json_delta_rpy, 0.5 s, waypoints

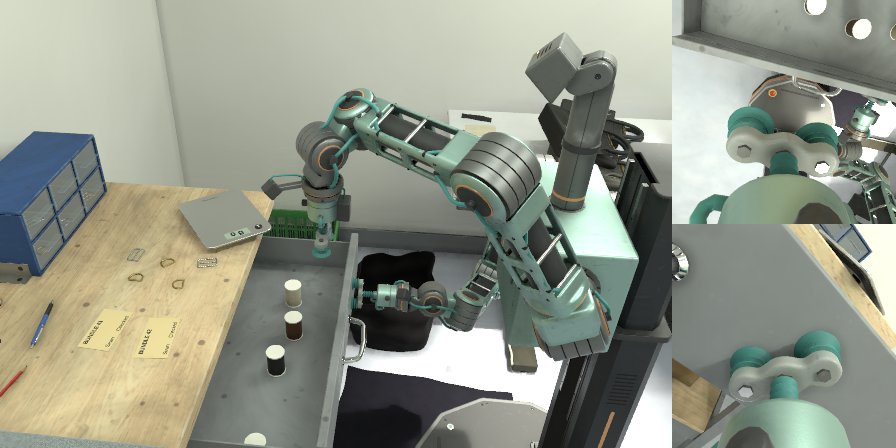R 462 -84 51, 100 0 0, 0 -49 87, 0. L 494 171 380, 0 0 -100, 0 -100 0, 40. Camera 369 1060 1045, 9 -82 -57, -99 -11 0

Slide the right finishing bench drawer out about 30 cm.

{"right": {"position": {"x": -6.2, "y": -3.2, "z": -3.0}, "rotation": {"roll": 1.1, "pitch": -0.2, "yaw": -0.4}}, "left": {"position": {"x": 1.5, "y": 1.0, "z": -3.3}, "rotation": {"roll": 0.0, "pitch": 0.0, "yaw": -0.2}}}
